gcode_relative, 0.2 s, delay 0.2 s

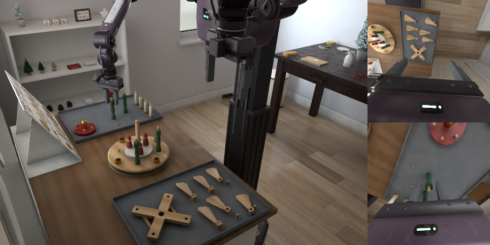R 419 -355 97, 0 0 -100, 59 -81 0, 36. L 414 397 454, 0 0 -100, 0 100 0, 110. Base. Camera 884 911 747, -49 -71 -50, -83 56 2

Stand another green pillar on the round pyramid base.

T1 G91 G1 X-0.1 Y0.1 Z-0.7
T2 G91 G1 X-0.4 Y0.0 Z0.1
